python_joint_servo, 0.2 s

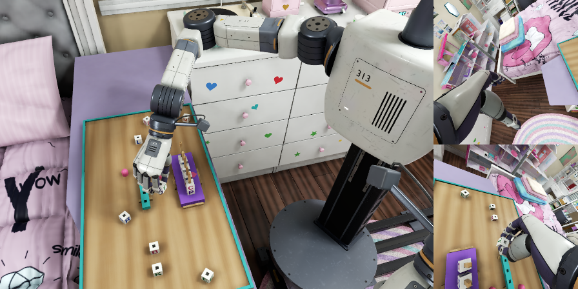R joints 75 66 -83 107 72 -50 17, 562 -269 869, 1 0 -100, 88 47 1, 17, tips 15 30 124, 21 62 126, 3 62 126, -13 55 122, -27 57 109. L joints 85 50 -54 105 65 -98 45, 575 244 1093, 0 0 -100, -100 0 0, 96, tips 15 12 123, 21 -106 124, 4 -106 125, -13 -107 122, -28 -104 102. Torso joints 627. Base. Camera 779 212 1546, -45 -53 -72, -77 64 1
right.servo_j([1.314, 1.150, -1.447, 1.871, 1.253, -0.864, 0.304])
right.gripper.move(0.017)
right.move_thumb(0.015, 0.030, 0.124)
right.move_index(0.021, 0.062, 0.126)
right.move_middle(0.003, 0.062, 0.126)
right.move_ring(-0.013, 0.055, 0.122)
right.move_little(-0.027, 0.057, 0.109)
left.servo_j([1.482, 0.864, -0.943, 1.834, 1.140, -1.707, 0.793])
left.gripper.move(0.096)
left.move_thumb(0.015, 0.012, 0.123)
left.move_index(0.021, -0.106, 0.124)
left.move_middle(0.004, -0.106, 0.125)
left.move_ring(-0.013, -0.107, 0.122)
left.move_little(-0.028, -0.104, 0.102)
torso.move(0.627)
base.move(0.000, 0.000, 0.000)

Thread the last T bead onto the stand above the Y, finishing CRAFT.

right.servo_j([1.365, 1.187, -1.407, 1.969, 1.162, -1.000, 0.556])
right.gripper.move(0.003)
right.move_thumb(0.016, 0.039, 0.122)
right.move_index(0.021, 0.054, 0.123)
right.move_middle(0.004, 0.058, 0.124)
left.servo_j([1.482, 0.864, -0.943, 1.835, 1.140, -1.708, 0.794])
